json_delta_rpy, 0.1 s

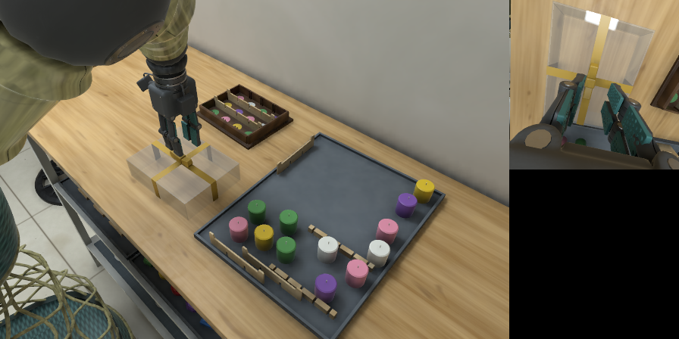R 559 -123 117, -1 0 -100, 99 16 0, 36. Base. Camera 307 -778 675, 40 60 -69, 81 -58 -3

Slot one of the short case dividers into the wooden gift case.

{"arm": {"position": {"x": 8.7, "y": -4.7, "z": 4.3}, "rotation": {"roll": 0.0, "pitch": 0.2, "yaw": -3.9}}}
